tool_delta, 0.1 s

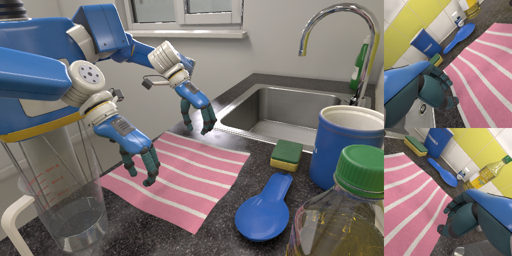R -131 320 409, 0 100 0, 85 0 -53, 31, tips 15 24 124, 21 70 125, 4 70 125. L -5 323 615, 0 100 0, -86 0 52, 31, tips 15 -24 124, 21 -69 125, 4 -70 125. Camera 384, -3 46 89, 100 6 0

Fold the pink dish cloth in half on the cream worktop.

R500500499500500500501t500500500i500500500m500500500 L508502501500500501501t500500500i500500500m500500500
